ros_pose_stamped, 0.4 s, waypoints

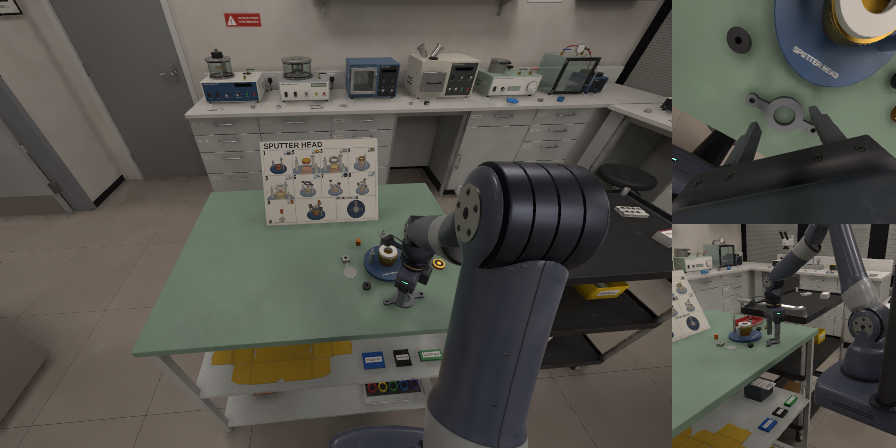R 467 -15 34, 0 0 -100, 88 -48 0, 71. Base. Head 3 40. Camera 26 157 649, 76 3 -65, 4 -100 0
pose: {position: {x: 0.4675, y: -0.0151, z: 0.0338}, orientation: {x: -0.861, y: -0.508, z: 0.000, w: 0.001}}
gripper: {position: 0.0711}
base: {forward: 0.0000, left: 0.0000, turn_left: 0.000}
head: {pan: 0.044, tilt: 0.704}

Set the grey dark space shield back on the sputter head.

pose: {position: {x: 0.4670, y: -0.0153, z: 0.0231}, orientation: {x: -0.862, y: -0.508, z: 0.001, w: 0.001}}
